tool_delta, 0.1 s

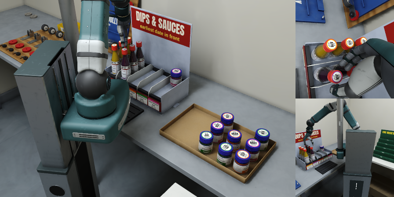R -135 694 1424, 2 93 -36, 3 36 93, 42, tips 15 18 125, 24 75 125, 7 76 126. Base. Camera 963, -2 58 81, 100 3 0

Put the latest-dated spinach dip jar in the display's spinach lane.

R486479486501506509499t500500500i500500500m500500500
